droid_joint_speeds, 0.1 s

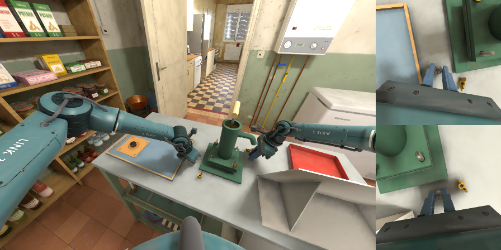R joints 96 52 -124 80 -62 48 125, 532 -308 30, 13 32 -94, 93 -37 1, 19. L joints 95 13 -122 88 -96 43 -143, 504 -11 29, 24 -24 -94, -69 -72 1, 19. Torso joints 442. Base. Camera 117 2 525, 80 1 -59, 2 -100 0

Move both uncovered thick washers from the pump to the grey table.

[0.00, -0.01, 0.00, -0.01, 0.01, 0.00, 0.00, 0.91, 0.00, 0.00, 0.00, -0.01, 0.01, 0.00, -0.01, 0.91, -0.001, 0.000, 0.000, 0.00]
